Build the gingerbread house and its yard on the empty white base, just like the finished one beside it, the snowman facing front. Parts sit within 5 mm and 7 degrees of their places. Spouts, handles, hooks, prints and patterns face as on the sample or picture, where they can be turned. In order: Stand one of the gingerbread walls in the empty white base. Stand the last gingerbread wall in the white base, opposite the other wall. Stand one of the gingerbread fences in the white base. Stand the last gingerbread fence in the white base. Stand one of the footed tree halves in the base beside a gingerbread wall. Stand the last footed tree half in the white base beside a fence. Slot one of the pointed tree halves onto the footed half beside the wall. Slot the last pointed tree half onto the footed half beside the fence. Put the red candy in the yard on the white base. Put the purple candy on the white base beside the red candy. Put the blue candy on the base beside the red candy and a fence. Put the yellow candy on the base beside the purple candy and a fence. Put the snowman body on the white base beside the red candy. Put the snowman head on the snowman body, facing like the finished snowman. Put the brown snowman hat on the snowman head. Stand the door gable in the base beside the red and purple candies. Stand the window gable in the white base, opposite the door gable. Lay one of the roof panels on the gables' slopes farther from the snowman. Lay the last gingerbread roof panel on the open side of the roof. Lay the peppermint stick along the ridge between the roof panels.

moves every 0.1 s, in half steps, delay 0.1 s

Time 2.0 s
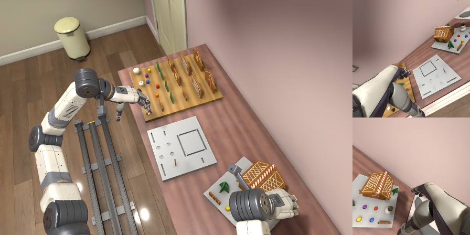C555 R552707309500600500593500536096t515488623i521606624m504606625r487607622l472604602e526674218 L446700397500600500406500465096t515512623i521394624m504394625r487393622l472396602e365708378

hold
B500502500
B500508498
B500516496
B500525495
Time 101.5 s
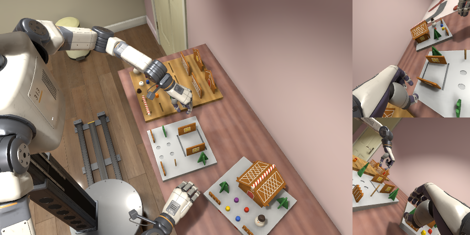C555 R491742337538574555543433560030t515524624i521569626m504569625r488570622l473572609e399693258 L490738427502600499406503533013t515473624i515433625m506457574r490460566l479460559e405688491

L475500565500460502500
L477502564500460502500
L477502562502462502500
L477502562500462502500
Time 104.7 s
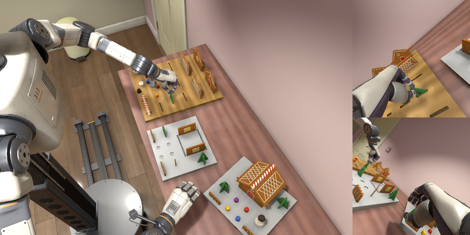C555 R491742337538574555543433560030t515524624i521569626m504569625r488570622l473572609e399693258 L476747464500600500405500469000t515460624i516444625m506457571r490460564l479460557e382686501

Lm500500497l501499498
Li501506498m500500497r500499497l500499498
L500500500
hold
hold
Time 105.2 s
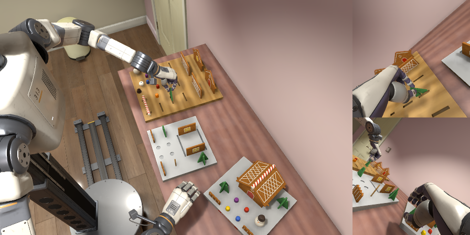C555 R491742337538574555543433560030t515524624i521569626m504569625r488570622l473572609e399693258 L476744464500600500405500469000t515460624i516444625m507457568r490459560l478459554e383685502

L500478498
L498456492e506482511
L498440480500510498500
L495440470500520500500
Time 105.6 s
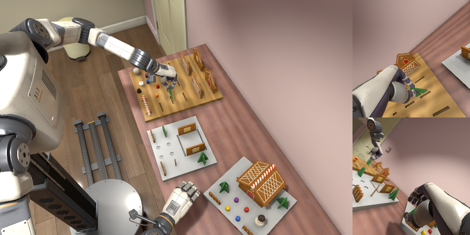C555 R491742337538574555543433560030t515524624i521569626m504569625r488570622l473572609e399693258 L476738463500600500405500469000t515460624i516444625m507457567r490459560l478459554e383683503

L495450466500530500500
L493466467500536500500
L493478467500540498500
L492484465500540498500m500499499l500500499
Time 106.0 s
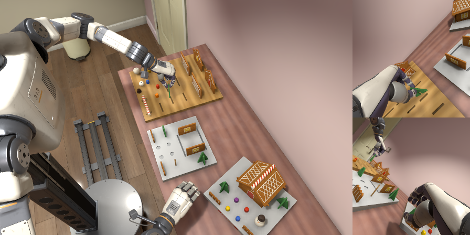C555 R491742337538574555543433560030t515524624i521569626m504569625r488570622l473572609e399693258 L475729457500600500400500491000t515460624i516444625m507457567r490459560l478459554e384679505

L494486462500540500500
L494488462500540500500
L493490461498540500500
L491494461498538498500
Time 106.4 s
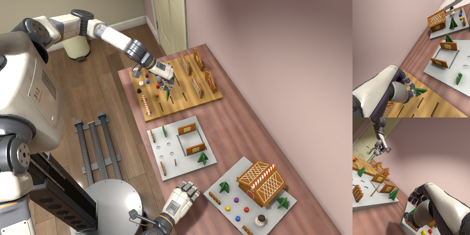C555 R491742337538574555543433560030t515524624i521569626m504569625r488570622l473572609e399693258 L474727449501600500402501518000t515460624i516444625m507456567r490459559l478459553e385676507

L491496461498538498500
L493498461500540498500
L493498461500540500500
L493500461500540500500
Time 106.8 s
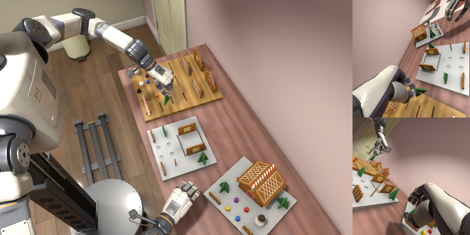C555 R491742337538574555543433560030t515524624i521569626m504569625r488570622l473572609e399693258 L472726441502600499410502544000t515460624i516444625m507456567r490459559l478459553e387675507

L494500462498540500500
L493502461498540500500
L491502461498540500500
L491502461500538500500
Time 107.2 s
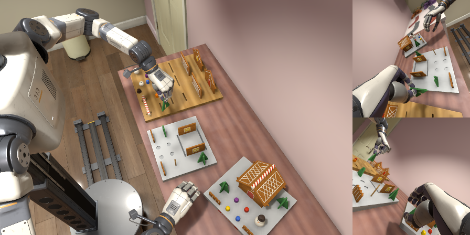C555 R491742337538574555543433560030t515524624i521569626m504569625r488570622l473572609e399693258 L471726433501600498426502567000t515460624i516444625m507456567r490459559l478459553e391675506

L493502461500540500500
L493502461498540500500
L493504461498540500500e532502487
L493506459498538500500
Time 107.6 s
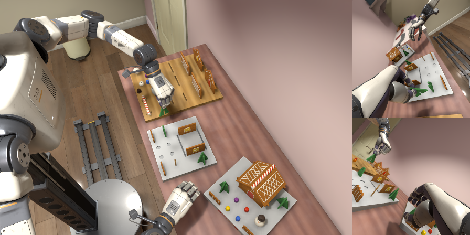C555 R491742337538574555543433560030t515524624i521569626m504569625r488570622l473572609e399693258 L469726425501600497447503585000t515460624i516444625m507456567r490459559l478459553e397676503

L492514455500532500500
L492522453500522500500
L493528467500512500500
L497528486
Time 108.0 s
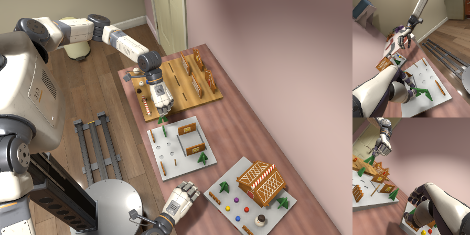C555 R491742337538574555543433560030t515524624i521569626m504569625r488570622l473572609e399693258 L468730416500600497465503594000t515460624i516444625m507456567r490459559l478459553e403678499

L498522498
hold
L500502500
hold
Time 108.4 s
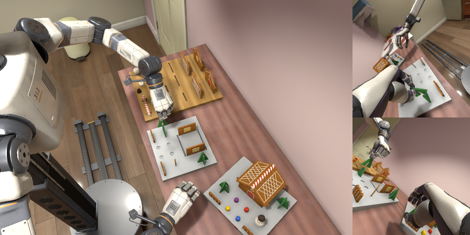C555 R491742337538574555543433560030t515524624i521569626m504569625r488570622l473572609e399693258 L467733416500600497466503594000t515460624i516444625m507456567r490459559l478459553e403681497

hold
L500506500500500498500
L500512502499498496500
L498514502
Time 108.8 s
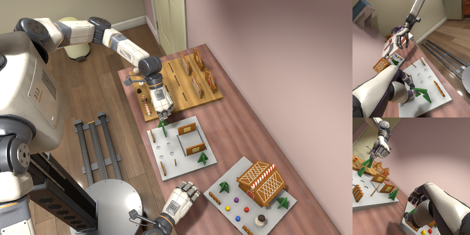C555 R491742337538574555543433560030t515524624i521569626m504569625r488570622l473572609e399693258 L468734416501600497465503594000t515460624i516444625m507456567r490459559l478459553e403681497

L498512500
L500512500
L502514500
L500516500
